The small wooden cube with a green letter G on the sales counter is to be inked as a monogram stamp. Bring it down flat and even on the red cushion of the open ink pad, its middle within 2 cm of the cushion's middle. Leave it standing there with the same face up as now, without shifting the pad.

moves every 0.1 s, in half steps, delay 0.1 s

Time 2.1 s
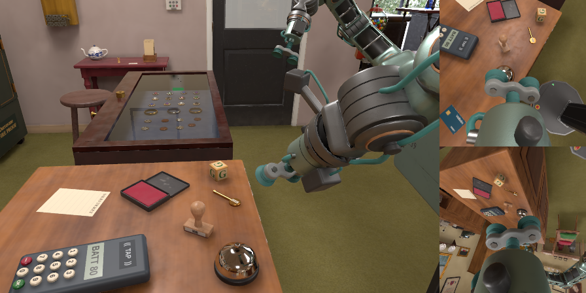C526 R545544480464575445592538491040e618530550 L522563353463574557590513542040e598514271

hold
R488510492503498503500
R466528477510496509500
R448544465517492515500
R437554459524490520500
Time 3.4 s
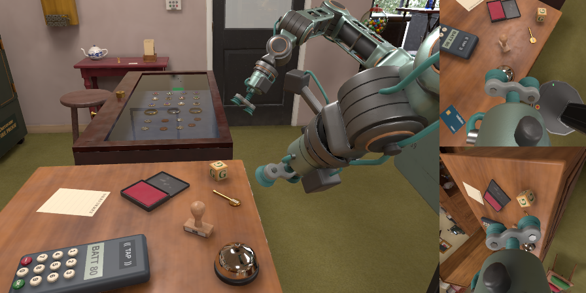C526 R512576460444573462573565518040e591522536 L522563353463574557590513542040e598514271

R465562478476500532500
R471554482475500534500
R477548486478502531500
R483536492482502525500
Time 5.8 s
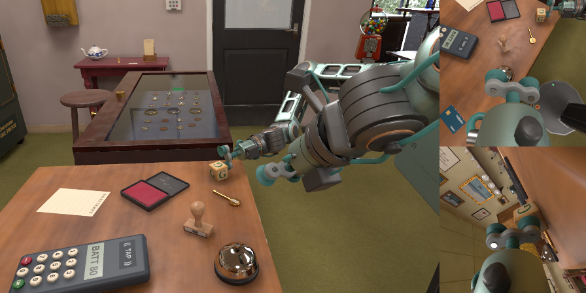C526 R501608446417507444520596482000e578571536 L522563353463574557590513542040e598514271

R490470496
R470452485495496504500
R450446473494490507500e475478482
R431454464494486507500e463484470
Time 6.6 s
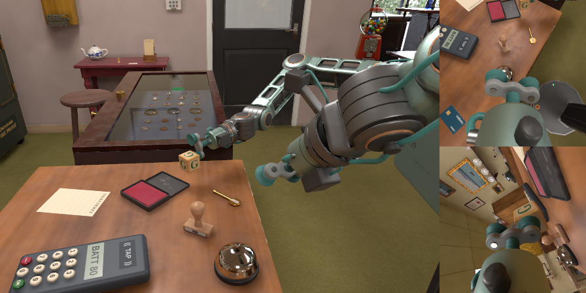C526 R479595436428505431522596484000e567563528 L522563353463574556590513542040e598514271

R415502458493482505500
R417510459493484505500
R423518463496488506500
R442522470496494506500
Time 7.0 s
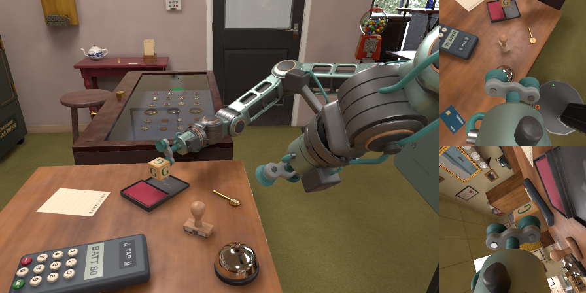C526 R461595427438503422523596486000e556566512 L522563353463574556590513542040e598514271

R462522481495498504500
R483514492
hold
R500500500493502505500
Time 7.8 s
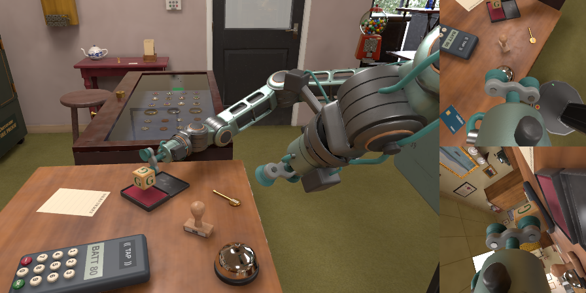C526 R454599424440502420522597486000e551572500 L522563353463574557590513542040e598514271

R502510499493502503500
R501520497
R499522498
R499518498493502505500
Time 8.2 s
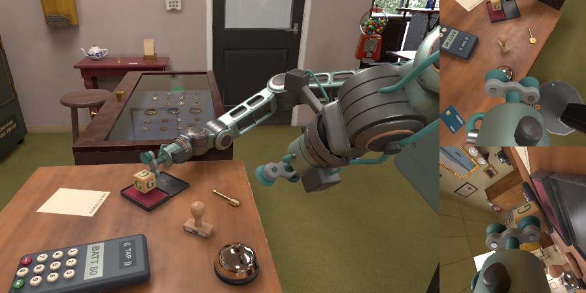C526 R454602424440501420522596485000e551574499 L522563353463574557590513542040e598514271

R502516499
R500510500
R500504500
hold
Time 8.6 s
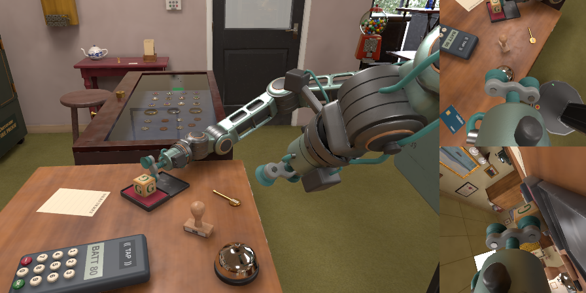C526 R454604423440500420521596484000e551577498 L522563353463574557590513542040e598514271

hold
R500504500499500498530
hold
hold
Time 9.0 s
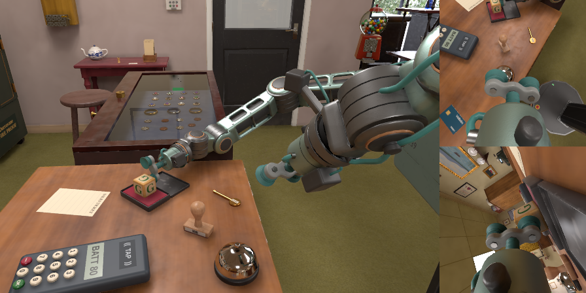C526 R454604423440502420523596486000e551576498 L522563353463574557590513542040e598514271

hold
hold
hold
R504490505502500499500
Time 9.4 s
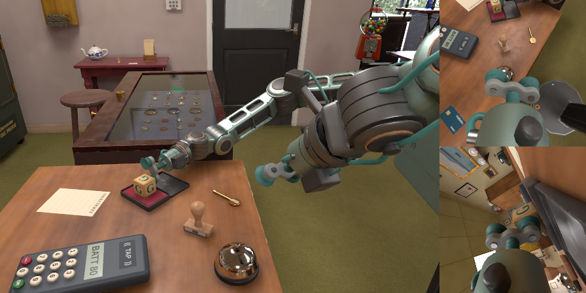C526 R454605423440501420522596484040e551577498 L522563353463574557590513542040e598514271

R513478516506500498500
R518468523514500492500
R519462525523500484500
R517456521528500479500
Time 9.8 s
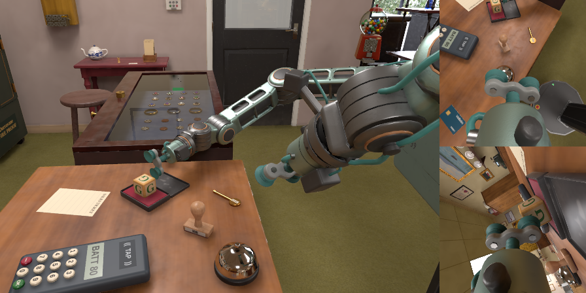C526 R456600427440509420526596491040e552570503 L522563353463574557590513542040e598514271

R516456517531498476500e511406521
R512458512531498476500
R509460511531500476500
R507460510533500475500
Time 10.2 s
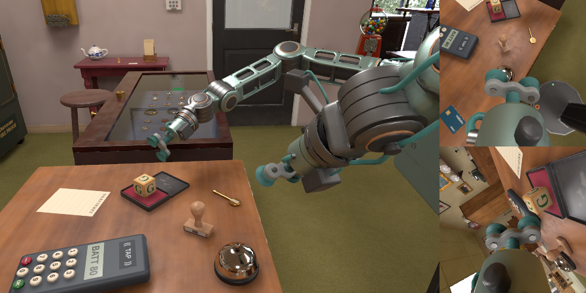C526 R459591430444535425542590511040e554551508 L522563353463574557590513542040e598514271

R507458510533500475500
R506456508532500478500
R505454507532500478500
R505454507530500479500
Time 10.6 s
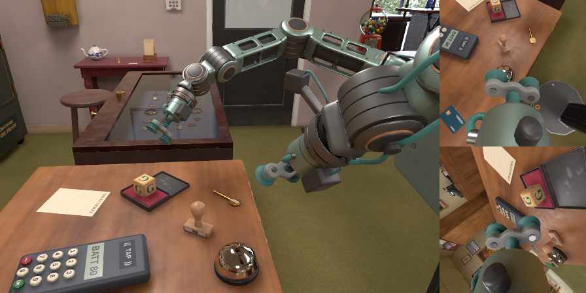C526 R461582433452560436556577531040e555533502 L522563353463574557590513542040e598514271

R504454505526500480500
R503466503518500486500
R500484500509500492500
hold
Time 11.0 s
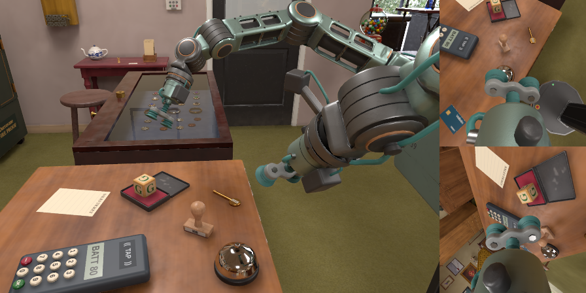C526 R462574433460575447565564542040e555522491 L522563353463574557590513542040e598514271

R501502502500500500500
hold
hold
hold
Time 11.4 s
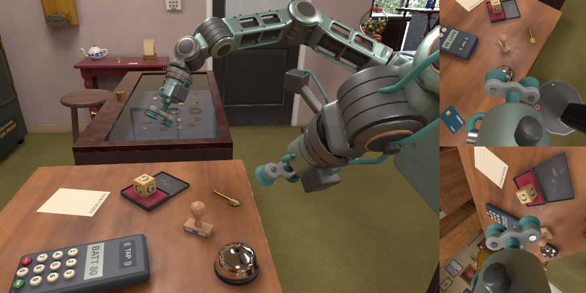C526 R462574434461575447565563542040e555521490 L522563353463574557590513542040e598514271

hold
hold
hold
R500500500
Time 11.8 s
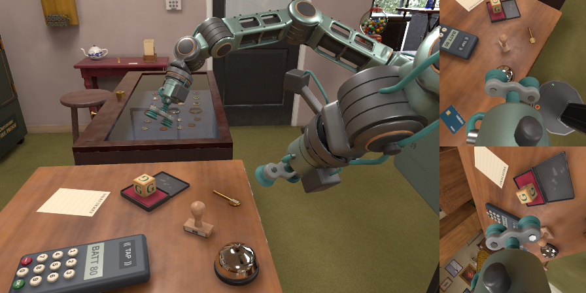C526 R461574433461575447565563542040e555521490 L522563353463574557590513542040e598514271

hold
hold
hold
hold
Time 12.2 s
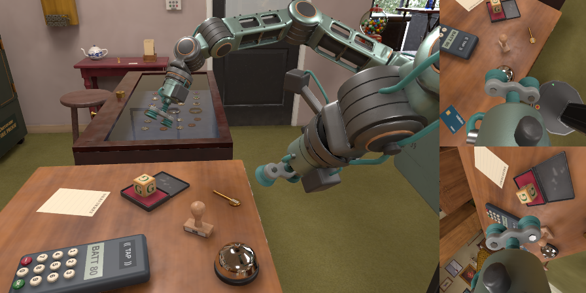C526 R461574433461575447565563542040e555521490 L522563353463574557590513542040e598514271

hold
hold
hold
hold
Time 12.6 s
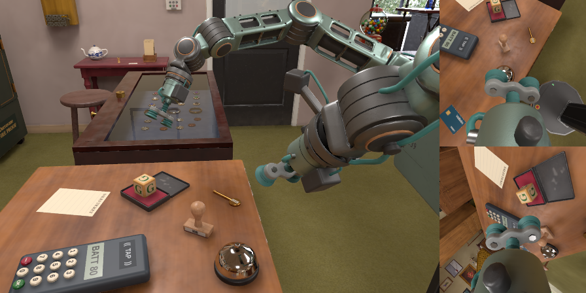C526 R461574433461575447565563542040e555521490 L522563353463574557590513542040e598514271

done
